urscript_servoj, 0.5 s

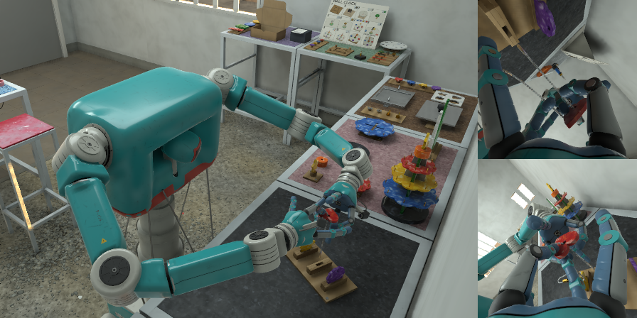R joints 60 40 -49 86 132 -31 115, 564 -3 190, 21 97 -10, -2 -10 -99, 0, tips 0 -6 122, 75 0 122, 0 8 123, -83 0 119. L joints 66 34 -48 69 -56 55 25, 579 13 150, 2 -93 -36, 100 3 0, 13, tips 0 13 111, 96 0 109, 0 -13 111, -96 0 109. Torso joints 337. Base. Camera 796 -757 817, -45 72 -53, 84 55 3
servoj([1.0520, 0.6932, -0.8611, 1.5062, 2.3030, -0.5367, 2.0025]) # right
rq_move(255) # right
set_thumb([0.000, -0.006, 0.122]) # right
set_index([0.075, 0.000, 0.122]) # right
set_middle([0.000, 0.008, 0.123]) # right
set_ring([-0.083, 0.000, 0.119]) # right
servoj([1.1606, 0.5951, -0.8371, 1.2015, -0.9763, 0.9622, 0.4318]) # left
rq_move(228) # left
set_thumb([0.000, 0.013, 0.111]) # left
set_index([0.096, 0.000, 0.109]) # left
set_middle([0.000, -0.013, 0.111]) # left
set_ring([-0.096, 0.000, 0.109]) # left
set_torso([0.337])
set_base([0.000, 0.000, 0.0000])

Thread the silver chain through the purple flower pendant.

set_thumb([0.000, 0.008, 0.113]) # right
set_middle([0.000, -0.014, 0.107]) # right
set_ring([-0.085, 0.000, 0.117]) # right
servoj([1.1813, 0.5559, -0.8511, 1.1732, -0.9874, 0.9443, 0.4388]) # left
rq_move(229) # left
